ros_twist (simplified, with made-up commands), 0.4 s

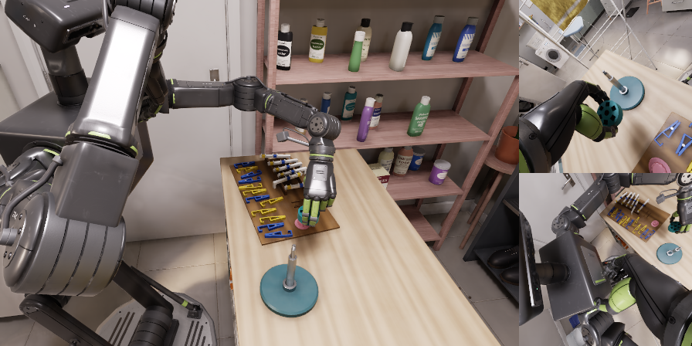R 172 -91 528, -82 1 -57, 42 68 -60, 49, tips 15 15 124, 21 79 125, 4 79 125, -12 80 122, -27 82 110. L 543 46 177, 0 0 -100, 1 100 0, 50, tips 15 -13 124, 23 -78 125, 6 -78 125, -10 -42 56, -22 -42 51. Base. Camera 487 -596 759, -9 80 -59, 99 13 2

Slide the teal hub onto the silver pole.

right_twist: {linear: {x: 0.000, y: -0.001, z: 0.000}, angular: {x: 0.00, y: 0.00, z: 0.00}}
right_gripper: {position: 0.050}
right_thumb: {thumb_x: 0.000, thumb_y: 0.000, thumb_z: 0.000}
right_index: {index_x: 0.000, index_y: 0.000, index_z: 0.000}
right_middle: {middle_x: 0.000, middle_y: 0.000, middle_z: 0.000}
right_ring: {ring_x: 0.000, ring_y: 0.000, ring_z: 0.000}
right_little: {little_x: 0.000, little_y: 0.000, little_z: 0.000}
left_twist: {linear: {x: -0.058, y: -0.210, z: 0.079}, angular: {x: 0.00, y: 0.01, z: -0.41}}
left_gripper: {position: 0.035}
left_thumb: {thumb_x: 0.000, thumb_y: 0.000, thumb_z: 0.000}
left_index: {index_x: 0.000, index_y: 0.000, index_z: 0.000}
left_middle: {middle_x: 0.000, middle_y: 0.000, middle_z: 0.000}
left_ring: {ring_x: 0.000, ring_y: 0.000, ring_z: 0.000}
left_little: {little_x: 0.000, little_y: 0.000, little_z: 0.000}
cmd_vel: {linear: {x: 0.000, y: 0.000}, angular: {z: 0.000}}
